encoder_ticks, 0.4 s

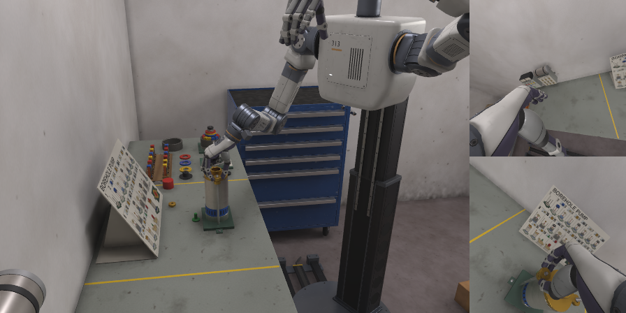R joints 7 21 -24 116 -7 -90 54, 487 -217 1004, 1 1 -100, 89 -46 0, 20, tips 16 29 124, 24 64 125, 6 64 124, -10 42 57, -22 42 51. L joints 117 45 -76 101 85 -98 55, 530 192 1496, 0 0 -100, -100 0 0, 96, tips 15 12 123, 21 -106 124, 4 -106 125, -13 -107 122, -28 -104 102. Torso joints 914. Base. Camera 1175 795 1589, -56 -74 -39, -80 61 -1
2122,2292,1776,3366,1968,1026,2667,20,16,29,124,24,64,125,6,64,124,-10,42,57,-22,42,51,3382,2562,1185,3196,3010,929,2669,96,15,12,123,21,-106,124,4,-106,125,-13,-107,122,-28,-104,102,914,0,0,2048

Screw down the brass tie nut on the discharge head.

2149,2197,1778,3318,1830,899,2792,19,16,28,124,24,64,125,6,65,124,-11,42,56,-21,41,52,3382,2561,1185,3197,3010,928,2671,96,15,12,123,21,-106,124,4,-106,125,-13,-107,122,-28,-104,102,914,0,0,2048
